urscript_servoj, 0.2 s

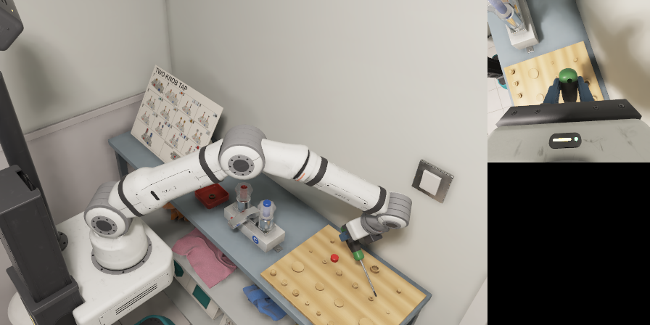R joints 50 51 65 25 83 -132, 533 -416 987, 15 49 -86, 96 -27 1, 33. Torso joints 513. Base. Camera -249 -807 1873, 54 57 -62, 74 -68 2
servoj([0.8721, 0.8900, 1.1280, 0.4405, 1.4481, -2.3054])
rq_move(180)
set_torso([0.513])
set_base([0.000, 0.000, 0.0000])

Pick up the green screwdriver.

servoj([0.9395, 0.8719, 1.1823, 0.7147, 1.5860, -2.2718])
rq_move(254)
set_base([0.000, 0.000, -0.0001])
